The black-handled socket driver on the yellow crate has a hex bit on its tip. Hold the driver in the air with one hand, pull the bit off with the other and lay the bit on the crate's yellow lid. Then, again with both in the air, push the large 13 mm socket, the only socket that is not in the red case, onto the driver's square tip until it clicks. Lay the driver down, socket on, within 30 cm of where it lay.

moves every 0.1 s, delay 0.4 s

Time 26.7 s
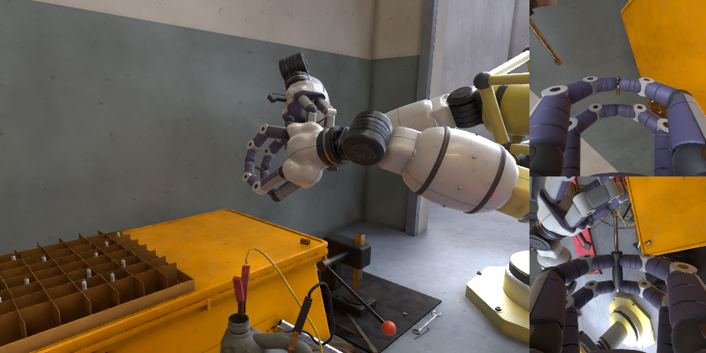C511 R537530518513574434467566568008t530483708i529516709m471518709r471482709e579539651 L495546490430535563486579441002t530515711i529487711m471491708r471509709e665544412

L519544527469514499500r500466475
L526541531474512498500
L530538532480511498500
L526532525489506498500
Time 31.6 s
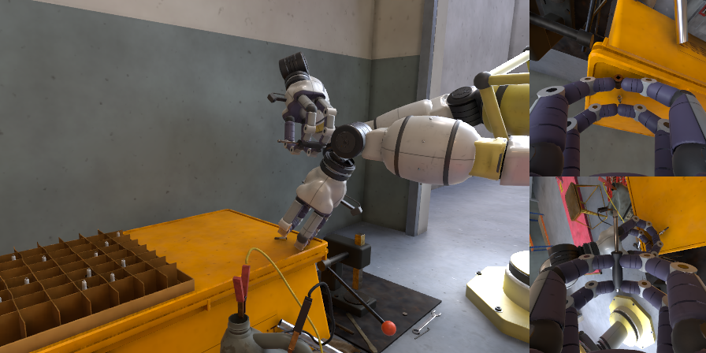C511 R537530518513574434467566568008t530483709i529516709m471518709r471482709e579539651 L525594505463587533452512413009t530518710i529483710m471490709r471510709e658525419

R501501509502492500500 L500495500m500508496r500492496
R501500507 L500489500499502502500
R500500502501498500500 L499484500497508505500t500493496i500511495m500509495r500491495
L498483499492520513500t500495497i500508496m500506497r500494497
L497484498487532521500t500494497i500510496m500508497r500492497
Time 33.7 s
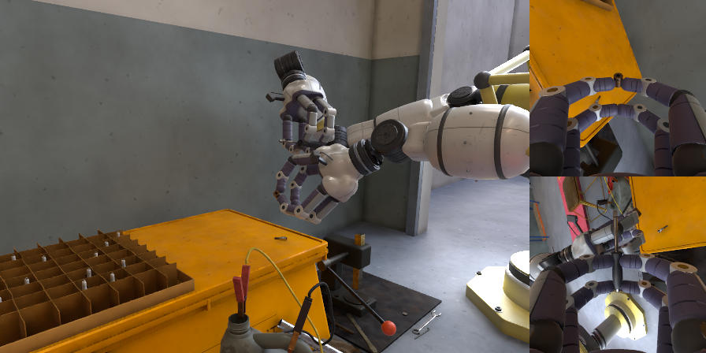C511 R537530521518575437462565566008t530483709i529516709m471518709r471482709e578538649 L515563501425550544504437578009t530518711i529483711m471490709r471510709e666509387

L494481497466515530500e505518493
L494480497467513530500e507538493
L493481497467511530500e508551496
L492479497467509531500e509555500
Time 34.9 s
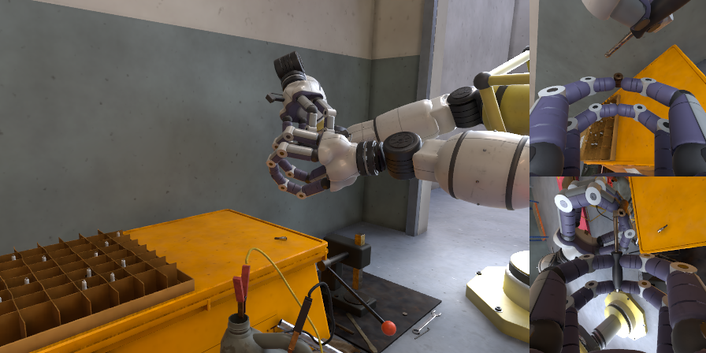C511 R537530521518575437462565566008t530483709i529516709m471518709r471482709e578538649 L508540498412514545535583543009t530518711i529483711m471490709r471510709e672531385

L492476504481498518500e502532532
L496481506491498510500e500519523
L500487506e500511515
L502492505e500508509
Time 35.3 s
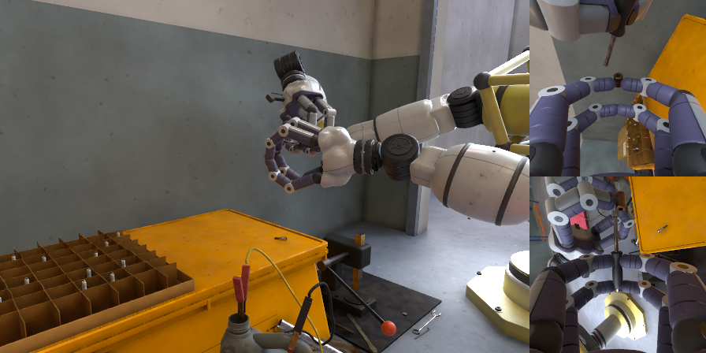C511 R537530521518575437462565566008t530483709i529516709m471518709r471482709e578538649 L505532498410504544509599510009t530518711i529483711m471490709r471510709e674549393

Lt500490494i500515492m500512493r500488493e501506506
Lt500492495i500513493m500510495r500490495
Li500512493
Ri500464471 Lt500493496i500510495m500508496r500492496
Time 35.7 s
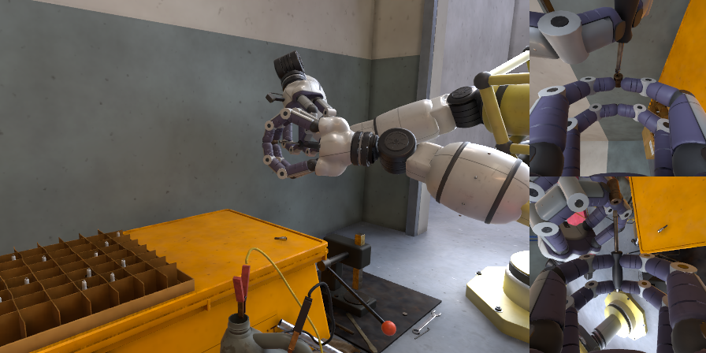C511 R537530521518575437462565566008t530483709i529516709m471518709r471482709e578538649 L503524501410498543496600496009t530518711i529483711m471490709r471510709e674554401

Lt500495497i500508496m500506497r500494497
R500501500 L499500499
hold
hold
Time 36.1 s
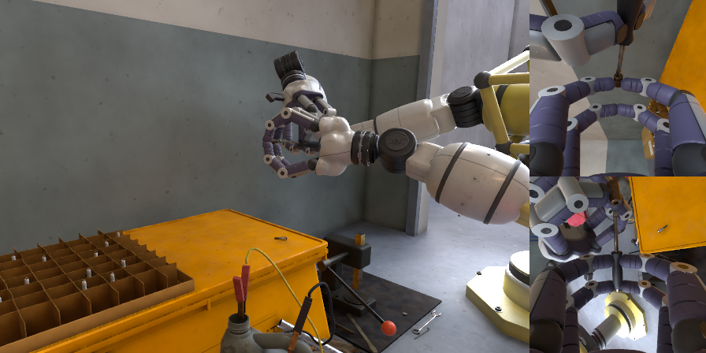C511 R537530521518575437462565566008t530483709i529516709m471518709r471482709e578538649 L503524501410498543496600497009t530518711i529483711m471490710r471510710e674555401

hold
hold
Lt500492495i500513493m500511494r500489494
Lt500487492i500519489m500517490r500483490
hold
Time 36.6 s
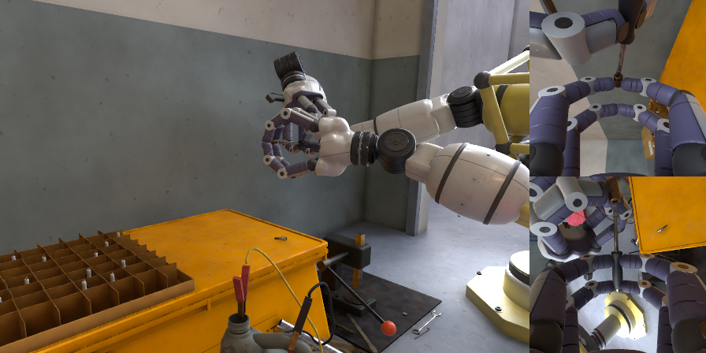C511 R537530521518575437462565566008t530483709i529516709m471518709r471482709e578538650 L503524501409498542496600497009t530518711i529483711m471490710r471510710e674556402

Lt500486492i500521489m500518490r500482490
hold
Li500521488
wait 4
R500500500499500500500 L503500500
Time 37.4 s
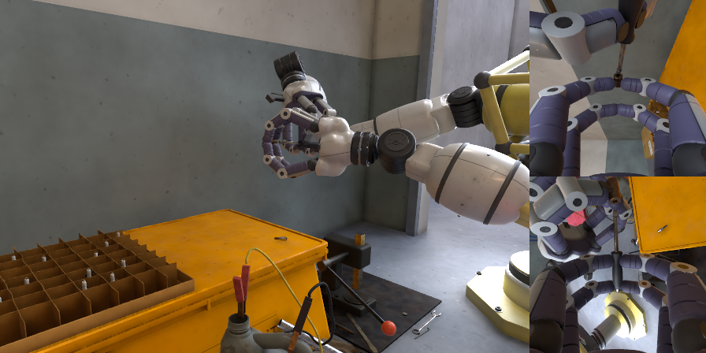C511 R537530521518575437462565566008t530483709i529516709m471518709r471482709e578538650 L503524501409498542496600497009t530517711i529483712m471490710r471510710e674556402

R500500499498500499500 L506501499
L507501499e504507498
L505501501e503507501
L504501502e502506502
L502500502e501504502
L502501501e501503502
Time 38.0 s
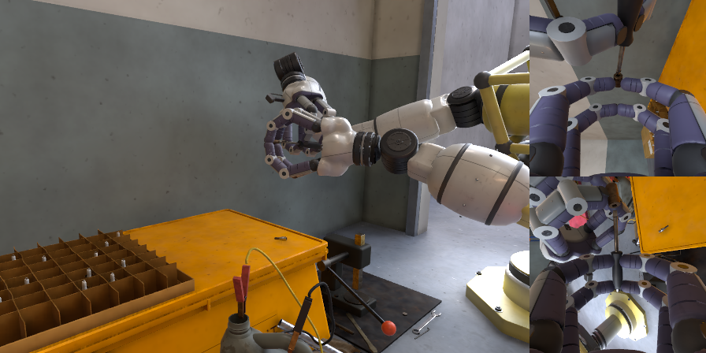C511 R537531520519574435462566565008t530483709i529516709m471518709r471482709e578539650 L505525500409498542496600497009t530517711i529483712m471490710r471510710e675557401

L502500502e501503502
R500499500 L501499503t500485491i500523486m500520488r500480488e500502503
L500500505t500482489i500527483m500523485r500477485e499501504
L500499505t500480487i500531480m500527482r500473482e499502504
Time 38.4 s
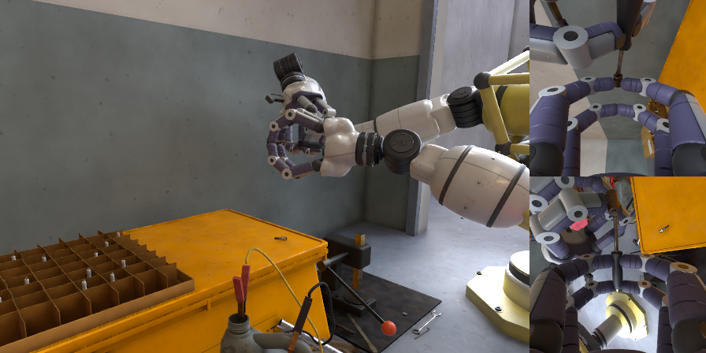C511 R537530520519574435462566565008t530483709i529516709m471518709r471482709e578539650 L506525501409498542496600497009t530517711i529483712m471490710r471510710e676559401

L501499505t500478485i500534476m500530479r500470479e499502504
R499500500501498500500 Lt500475483i500538473m500533476r500467476e500502503
R499499501501497500500 L501499503t500473480i500541469m500536472r500464472
R499499501500497500500
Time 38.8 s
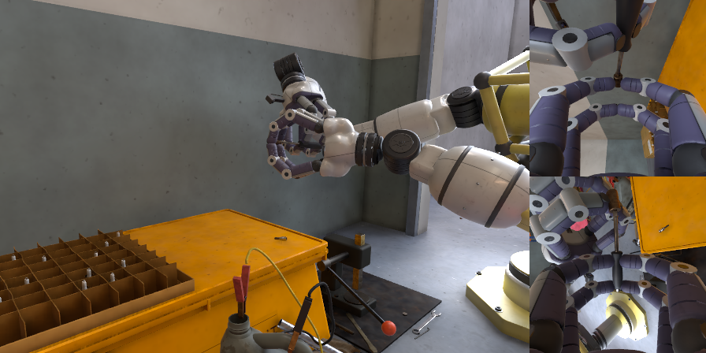C511 R537530521519574435463566565008t530483708i529516708m471518709r471482709e578539650 L506525502409498542496600497008t529517711i529483712m471490710r471510710e676560402

Lm500536473r500464473
hold
hold
R498499501501496500500
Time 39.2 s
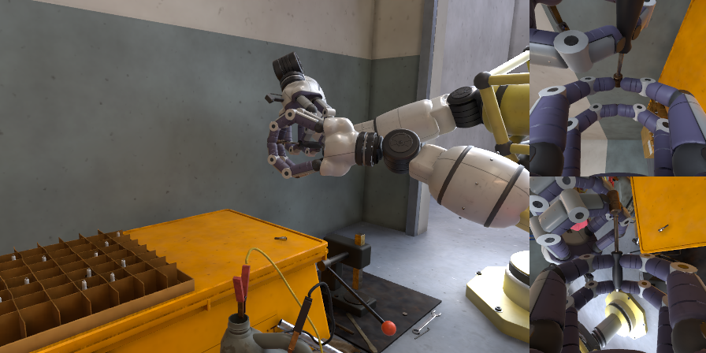C511 R537530521520574436461566565008t530483708i529516708m471518709r471482709e578539650 L506525502409498542496600497008t529517711i529483712m471491709r471509709e676560403

R497499504501493500500 L501500502
R496499505501492499500 L502500502
R496499505501492499500
R497499502501494500500
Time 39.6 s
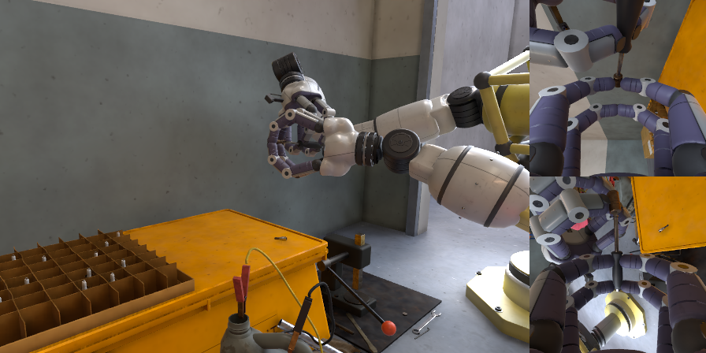C511 R537530522521574436461566564008t530483708i529516708m471518709r471482709e578539649 L506525502409498542496600497008t529517711i529483712m471491709r471509709e676560403

Rt500519490i501464470m501464474r501535479
hold
hold
R497500502501496500500e496494496 L502500502
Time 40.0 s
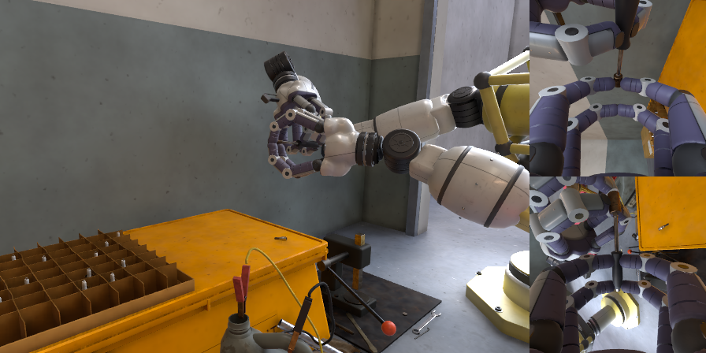C511 R536530524528574439456566561008t530483709i529516709m471518709r471482709e576538646 L506525503409498542496600497008t529517711i529483712m471491709r471509709e676560403

R495499505501492500500e494489494
R494498506501491499500e493486493 L502500501e501504502
R495498505501492499500e493487493 L503499502e502504502
R497499503501495500500 L504500502e502504502
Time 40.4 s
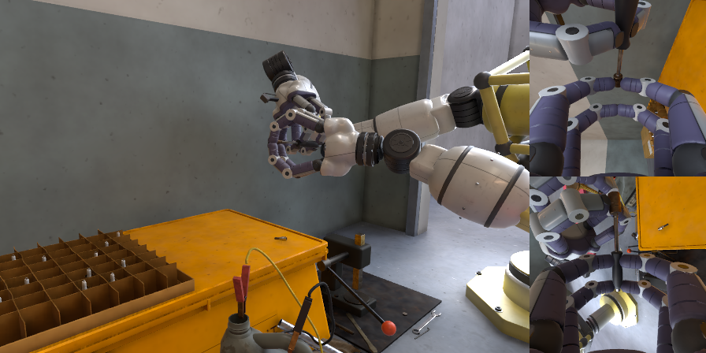C511 R536530524528575440455566561008t530483709i529516708m471518709r471482709e576537645 L507525502409498542496600497008t529517711i529483712m471491709r471509709e676560403

L504500503e502503501
Le501502501
R498500499
L502500503
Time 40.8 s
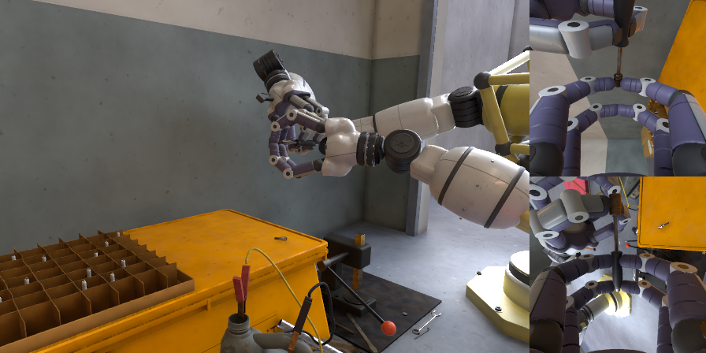C511 R534530527536575445448566555008t530482709i529516709m471518709r471482709e573532643 L507525503409498542496600497008t529517712i529483712m471491709r471509709e677562404

hold
Lt500479485i500532478m500528481r500472481
L501500502t500492496i500512494m500511495r500489495
L500499501t500501500i500499500m500500501r500500501
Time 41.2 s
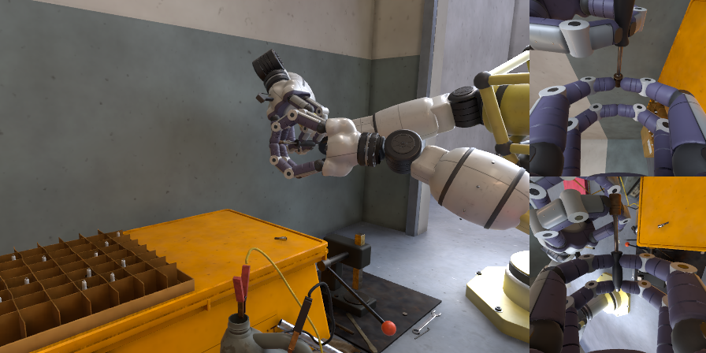C511 R534530527536575445448565555008t530482709i529516709m471518709r471482709e573532643 L508525503409498542496600497008t529517712i529483712m471491709r471509709e677562405

R498499499 L500499501t500503500i500497500m500498500r500502500
Lt500506500i500494500m500496499r500504499
Lt500510499i500491499m500488499r500512499
Lt500505499i500495499m500488500
Lt500501499m500491501r500509501
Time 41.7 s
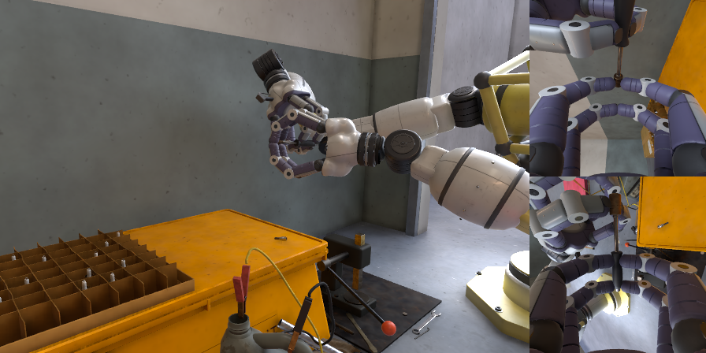C511 R534530527536575445448565555008t530482709i529516709m471518709r471482709e573532643 L507525503409498542496600497009t529518712i529483712m471489711r471511711e677562404

L499500499
L497501497
L493501495
L489500495
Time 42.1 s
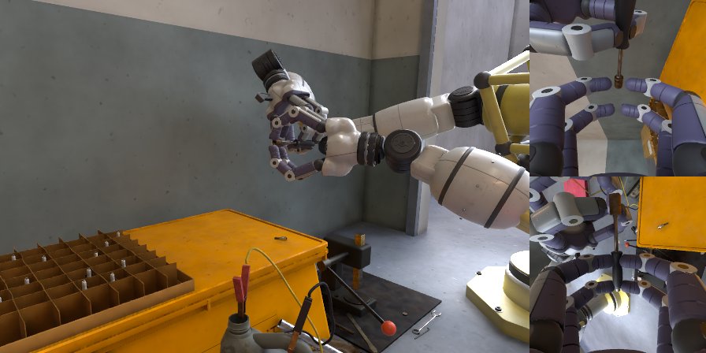C511 R534530527536575445448565555008t530482709i529516709m471518709r471482709e573532642 L508525503409498542496600497025t529526711i529475711m471478710r471522710e677562404

L487499495
L485499496
L486499497t500492499i500506499m500505500r500495500
L489499498
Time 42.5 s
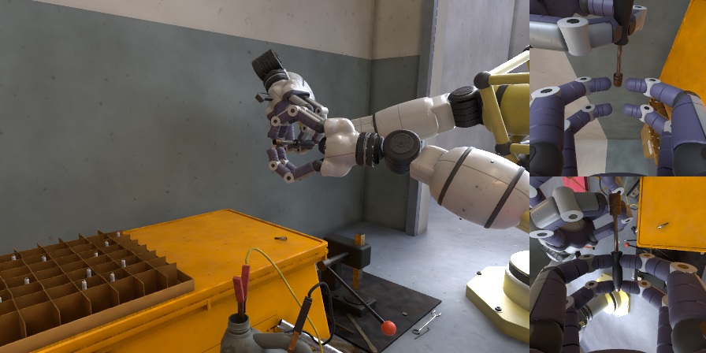C511 R534530527536575445448565555008t530482709i529516709m471518709r471482709e573532642 L506525502409498542496600497024t529525711i529475711m471476710r471524710e676561404

L494500498t500494500i500506500m500505500r500495500
Lt500497500i500505500m500505500r500495500
Li500505500m500505500r500495500
Lt500497500i500505500m500505500r500495500
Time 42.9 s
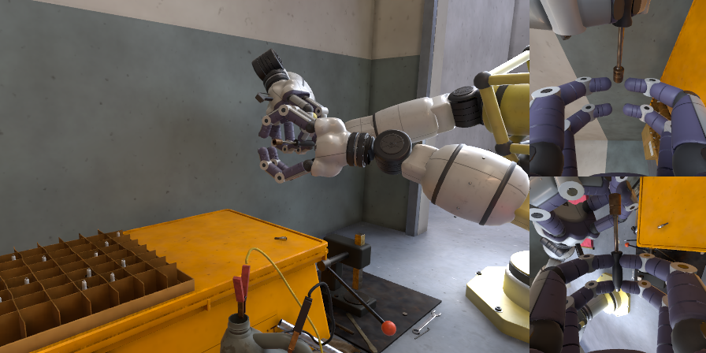C511 R534530527536575445448565555008t530482709i529516709m471518709r471482709e573532642 L500524500410498543496600497016t529520710i529478711m471478710r471522710e673555405

L500501501t500497500i500505500m500505500r500495500
L501500501t500496500i500505500m500505500r500495500
L502500502t500496500i500504500m500504500r500495500
L502500502t500496500m500503500
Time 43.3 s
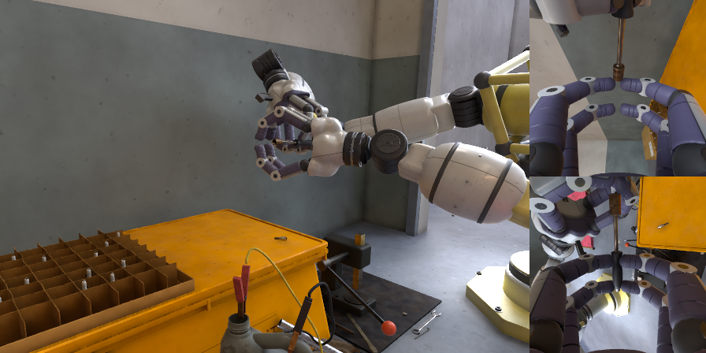C511 R534530527536575445448565555008t530482709i529516709m471518709r471482709e573532642 L499524500410498543496600497005t529516710i529485711m471485710r471516710e672554405

L503500503t500498499i500504498m500504498r500496498
L504500503
L505500504t500497497i500507496m500507496r500493496
L507500507t500488492i500520488m500520488r500480488
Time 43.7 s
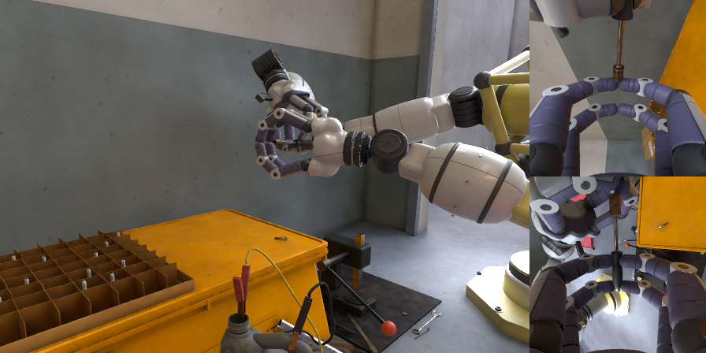C511 R534530527536575445448565555008t530482709i529516709m471518709r471482709e573532643 L499525500409498542496600497000t529512711i529489711m471489711r471511711e672555405

L509500509t500479485i500532476m500532477r500468477
L511500511t500475481i500538470m500538471r500462471
Rt500522485i500466476m500465476r500536475 L512500513
L512499514t501477483i500535472m500538472
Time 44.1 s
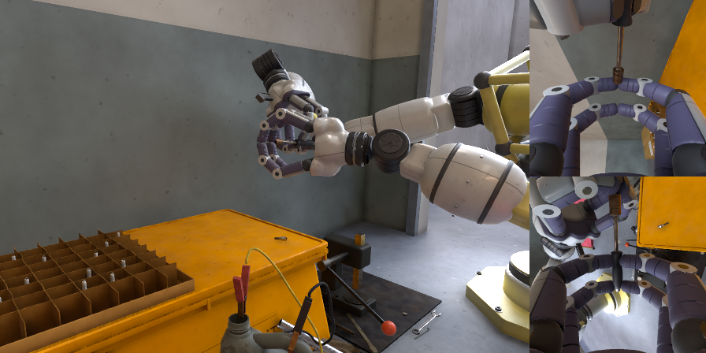C511 R534530527536575445448565555008t530482709i529516709m471518709r471482709e573532643 L500525501409498542496600497000t529511711i529490711m471490710r471510711e673557405

L513498515r500462472
Lt501476482i500535471m500538472
L511498514i500536470m500539472r500461471
hold
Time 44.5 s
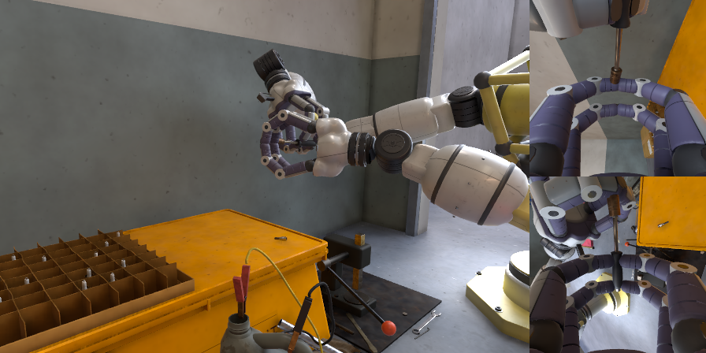C511 R535530528536576445447565555008t530483709i529516709m471519709r471482709e573532644 L502525502409499541497600497000t529508709i529495710m471491709r471509710e674559406

hold
L504498508t500476481
L498497503i500536470m500538472r500461472
L495497498t500485487i500525480m500527482r500473481
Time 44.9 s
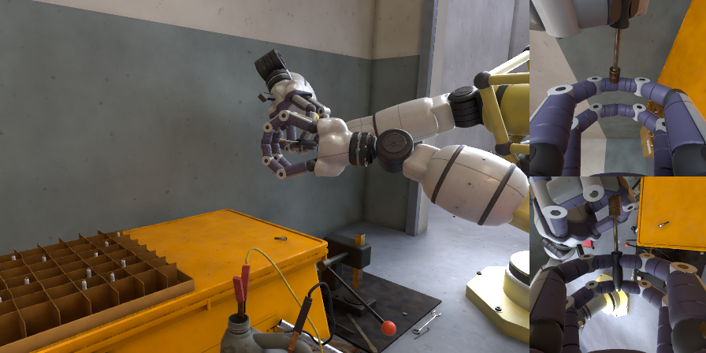C511 R535530528535576445447565555008t530483708i529516708m471519709r471482709e574532645 L502525502409499541498600497000t530507710i529494711m471491709r471509710e674559406

L494498495t500503496i500501493m500503494r500496494
L496499495t500516501i500483499m500486500r500514500
Lt500516502i500481501m500484501r500515501
L500499498t500511502i500485503
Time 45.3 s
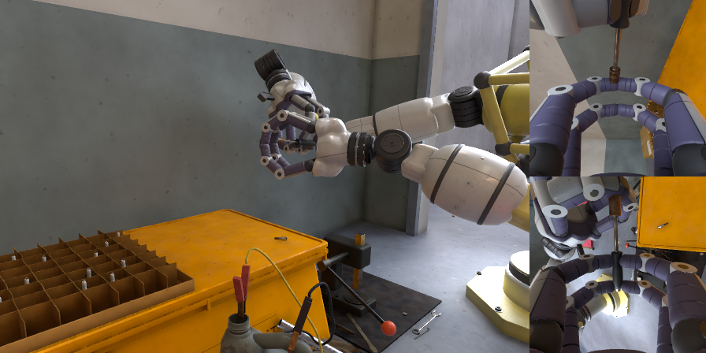C511 R534529527535575444447565555008t530483708i529516708m471518709r471482709e573532644 L500525502409498542497600497000t530508710i529493711m471491709r471509710e673556405

L501500499
L503500500
L506501502r500501500
L509500506
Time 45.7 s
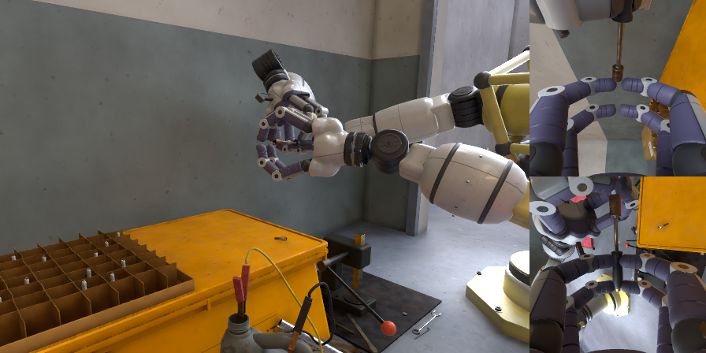C511 R534530527536575445448565555008t530483708i529516709m471518709r471482709e573532643 L499525500410498543496600497015t530522711i529481709m471481709r471519709e673555405

L511500508t500493500i500504500m500504500r500495500
L511501509t500494500r500495500e504512506
L509501508i500505500m500504500r500495500e504511505
L505500505t500497500i500504500m500504500r500495500e502506504
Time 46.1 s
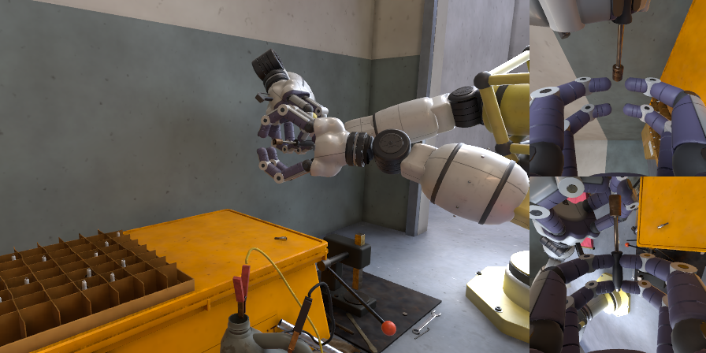C511 R534530527536575445448565555008t530483708i529516709m471518709r471482709e573532643 L501525500409498542496600497024t530525711i529475710m471475710r471525710e673556404

Lt500502500i500500501m500504500r500495500e501502502
Li500499500m500504500r500495500
Lm500504501r500495500
Lm500504501r500495500
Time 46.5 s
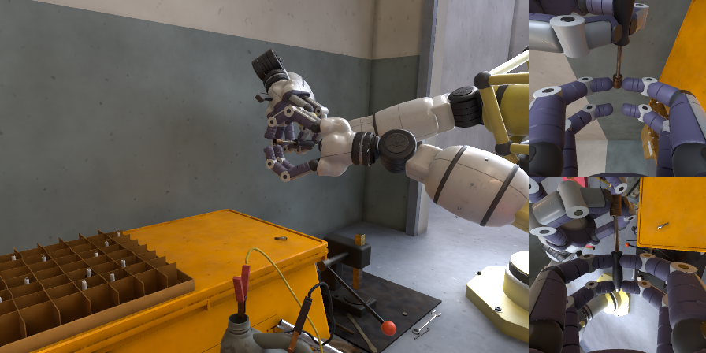C511 R534530527536575445448565555008t530483708i529516709m471518709r471482709e573532643 L505525504409498542497600497014t530519711i529479710m471479710r471520710e675561406

Lm500505500r500495500
Lm500506500
Lt500499500i500501500m500501500r500499500
L499500499t500489495i500516492m500514491r500486491
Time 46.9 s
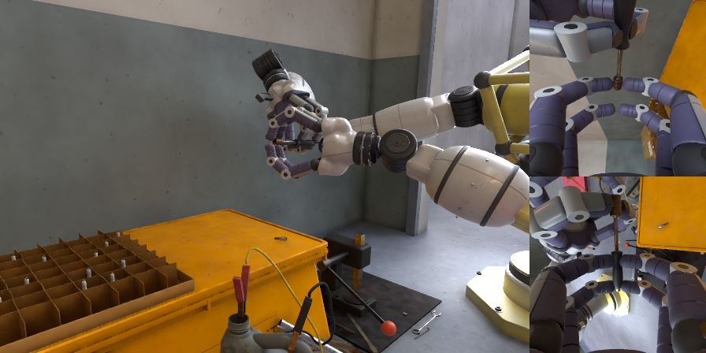C511 R534530527536575445448565555008t530483708i529516709m471518709r471482709e573532643 L505525504409498542496600497017t530521711i529479711m471484711r471513710e675561406

L498500498t500494500i500505500m500504499r500498500
Lt500495498i500506497m500508496r500493496
Lt500486492i500520489m500522487r500479487
Lt500478484i500534476m500534474r500466474
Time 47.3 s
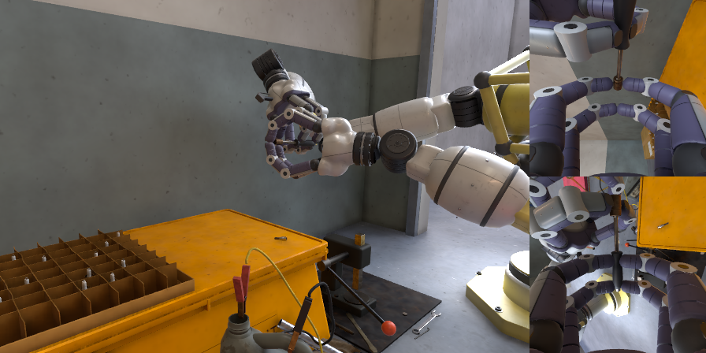C511 R534530527536575445448565555008t530483708i529516709m471518709r471482709e573532643 L505525504409498542496600497017t530521711i529479711m471488711r471511711e675561406

Lt500476484i500536475m500537472r500464472
L499500500t500482489i500528482m500528481r500472481
Lt500494497i500511495m500510495r500490495
L500500501t500502500i500499500m500499501r500501501
Lt500504500i500497500m500497500r500503500
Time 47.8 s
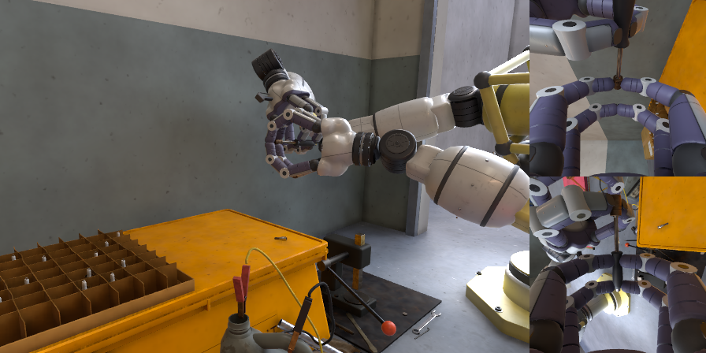C511 R534529527536575445448565556008t530483708i529516709m471518709r471482709e573532642 L505525504410498543496600497009t530517709i529481710m471490709r471508709e675560406

Lt500505500i500495500m500496500r500505500
L500500500t500517501i500483500m500481500r500521500
L501500498t499515502m500481501r500521501
L501499492t499507500i500493500m500485500
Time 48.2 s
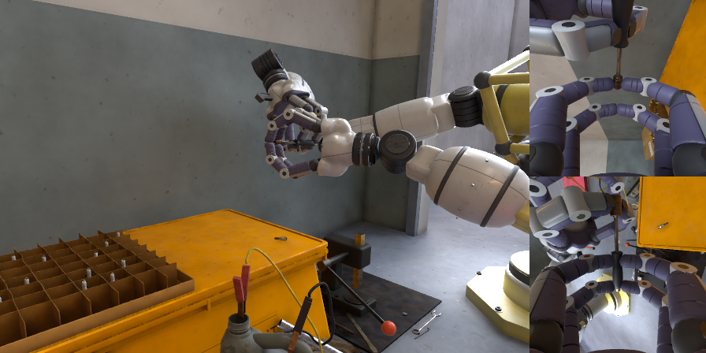C511 R534530527536575445448565556008t530483708i529516709m471518709r471482709e573532643 L505525504410498543496600497013t530519709i529480710m471488711r471511710e675560406

L503498483m500494500
R498505498502500502500e499492504 L516496474t500498500
R495512495506500504500e497483505 L532495467i500501501
R487523488510500508500e493475499 L542494466
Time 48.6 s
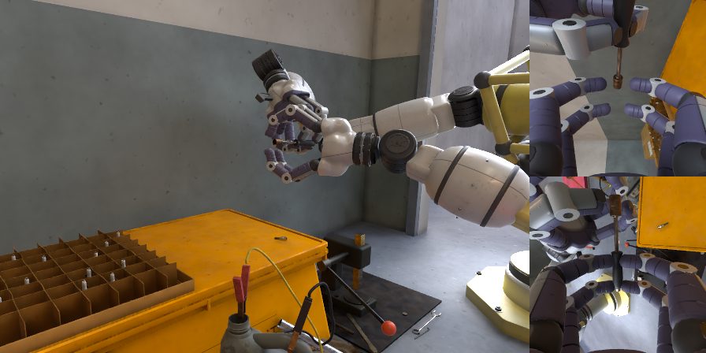C511 R534530527536575445448565555008t530483708i529516709m471518709r471482709e573532643 L505525503409498542496600497044t529534711i529465710m471469711r471531711e676560405

R478533482513500511500e489481483 L542494471
R472541477515500512500e487490470 L534494478
R471544474516501512500 L521497485
R469546474515501513500 L508499493
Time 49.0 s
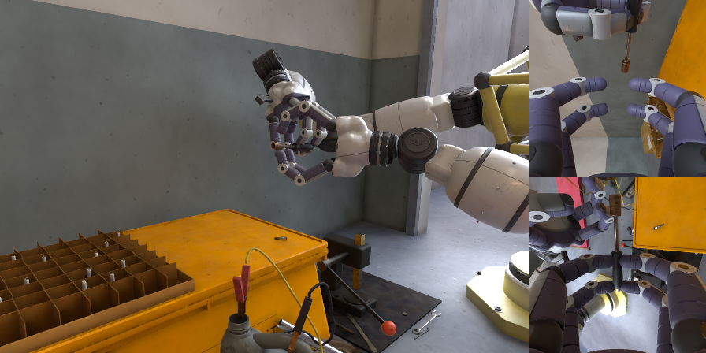C511 R532533525533579449446560559008t530483708i529516709m471518709r471482709e572529644 L514523492409498542497600497040t529533711i529467710m471467711r471533711e681562395

R469544473514501513500 L502498498
R468547473514501513500
R470547473514500512500
R469550473513500512500e495503459
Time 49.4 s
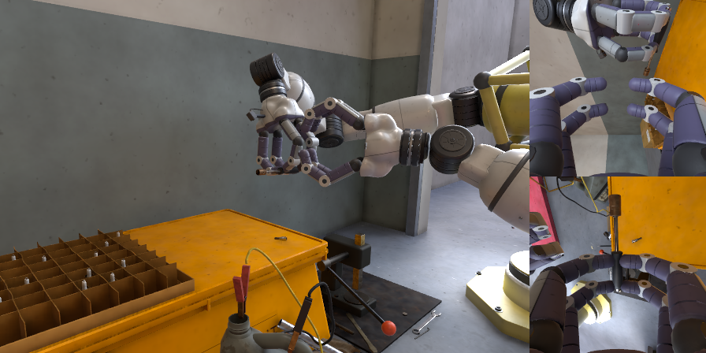C511 R518554516519594470437535570008t530483708i529516709m471518709r471482709e566524628 L527522483409498542497600497040t529533711i529467711m471467711r471533711e691566382

R469551473511500512500e497505461
R470551476507501510500e500510466
R474550478503501507500e502513472
R483541486
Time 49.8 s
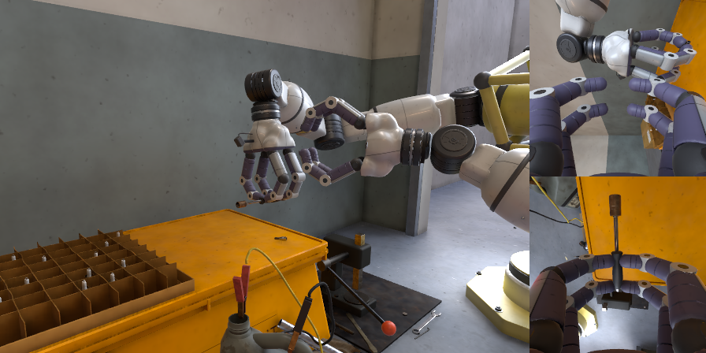C511 R504574505506599490434511574008t530483708i529516709m471518709r471482709e562524608 L526521483409498542496600497040t529533711i529467711m471467711r471533711e691565382

R493527494t500516490i500473483m500472483r500528483
R498513499499500503500t500506497i500490495m500490495r500511495
R499506499t500499500i500501500m500501500r500500501
Rt500497500i500503500m500503500r500498500
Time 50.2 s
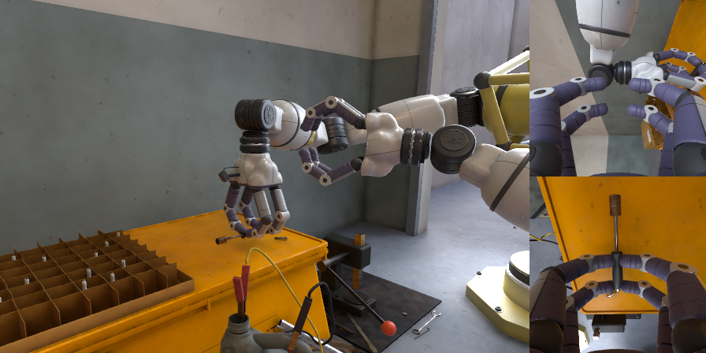C511 R494594497500600498434501575008t530483708i529516709m471518709r471482709e562528593 L526522483409498542496600497040t529533711i529467711m471467711r471533711e691565382

R500502500t500495499i500504500m500504500r500496499
Rt500484500i500517500m500515500r500485499
Rt500486501i500516501m500517501r500483500
Rt500492501i500511501m500510501r500490501
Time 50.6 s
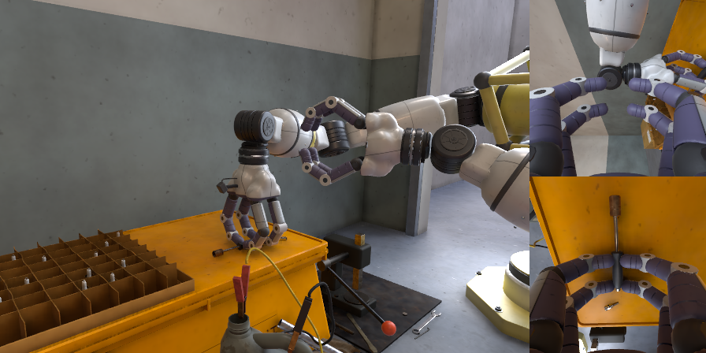C511 R493597497498600498434500575011t530481709i529517709m471520709r471480710e563529594 L526521483409498542496600497040t529533711i529467711m471467711r471533711e691565382

Rt500499501i500503501m500502501r500498501
hold
Rm500498500
hold
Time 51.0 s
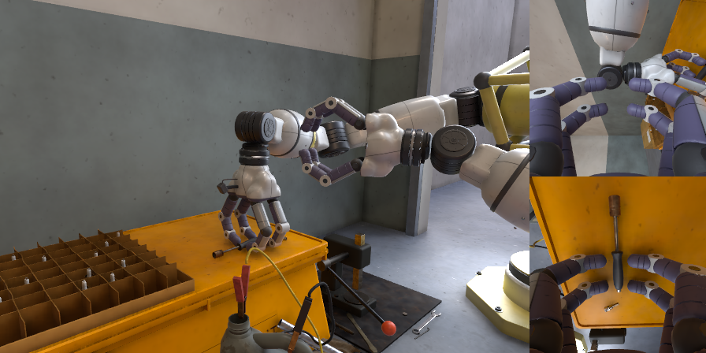C511 R493598497497600497434500575042t530466710i529534710m471536710r471465710e563530594 L526521483409498542496600497040t529533711i529467711m471467711r471533711e691565382

R500496500
R501489500
R502475501
R504463503
R512452506e496481511
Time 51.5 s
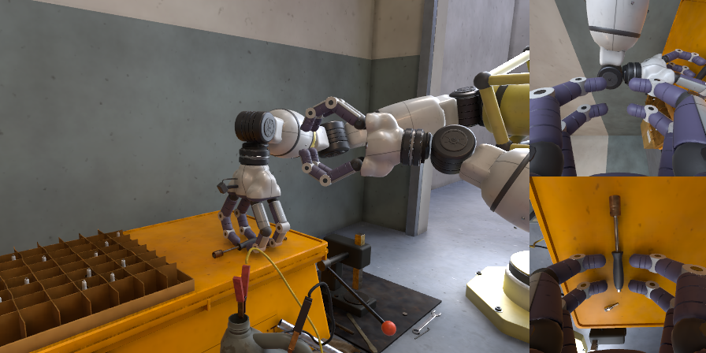C511 R493598497497600497434500575042t530466710i529534710m471534710r471466710e563530594 L526521483409498542496600497040t529533711i529467711m471467711r471533711e691565382

R519452509e496480514
R518461509e498486513
R512475507
R505491503
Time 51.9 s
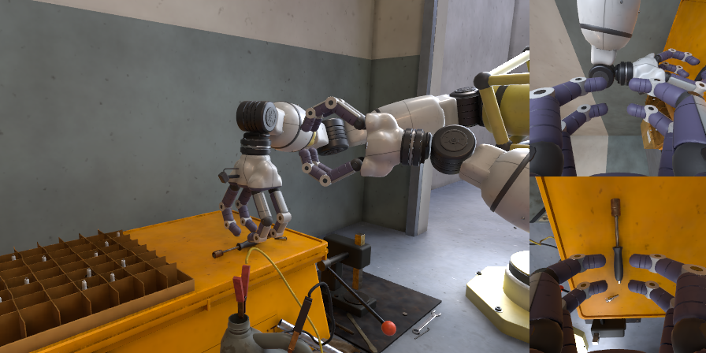C511 R494586498496600497434500575042t530466710i529534710m471534710r471466710e562525597 L526521483410498543496600497040t529533711i529467711m471467711r471533711e691565382

hold
R500499499
hold
hold
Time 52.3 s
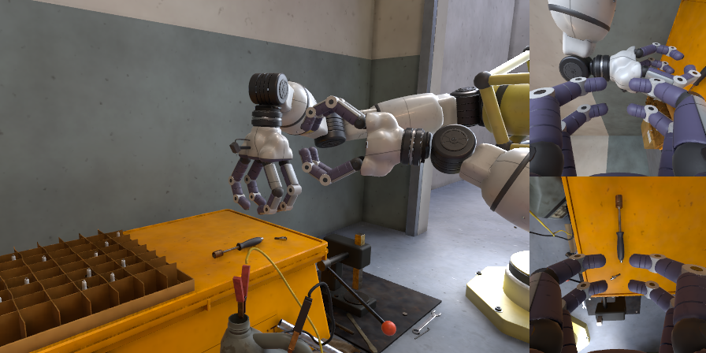C511 R501572501496600497434500575042t530466710i529534710m471534710r471466710e561521602 L526521483410498542496600497040t529533711i529467711m471467711r471533711e691565382

hold
hold
hold
hold
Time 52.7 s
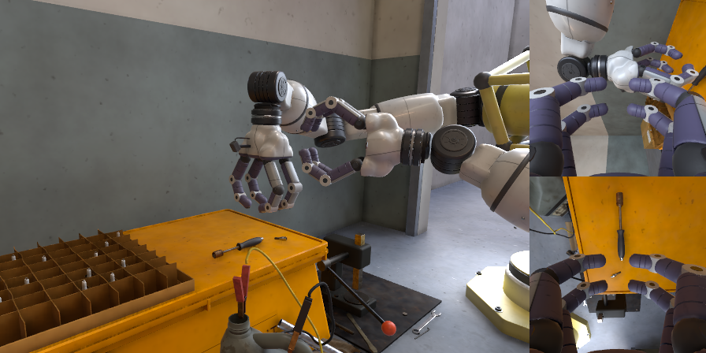C511 R501572501497600497434500575042t530466710i529534710m471534710r471466710e561521600 L526521483409498542496600497040t529533711i529467711m471467711r471533711e691565382

hold
hold
hold
hold
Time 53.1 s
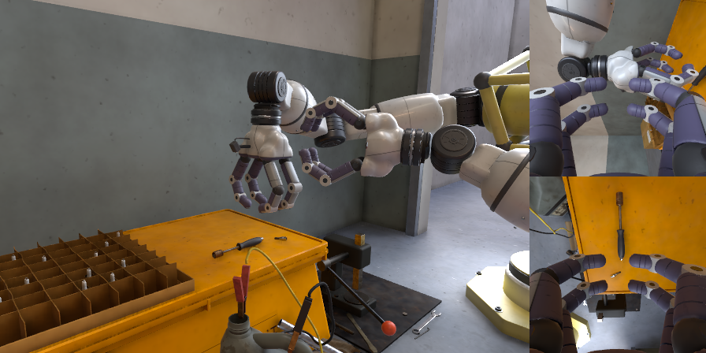C511 R501572501497600497434500575042t530466710i529534710m471534710r471466710e561521600 L526521483409498542496600497040t529533711i529467711m471467711r471533711e691565382

hold
hold
hold
hold
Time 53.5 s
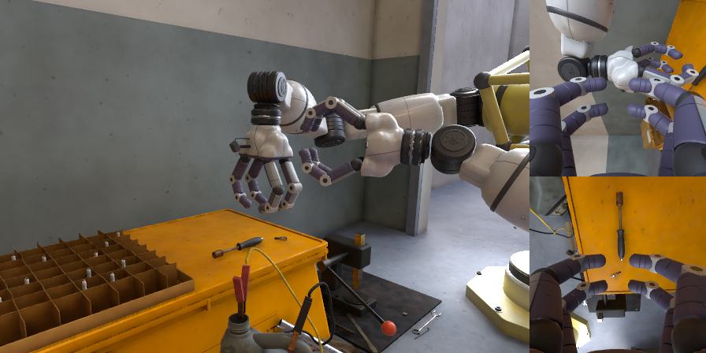C511 R501572501497600497434500575042t530466710i529534710m471534710r471466710e561521600 L526521483409498542496600497040t529533711i529467711m471467711r471533711e691565382

done
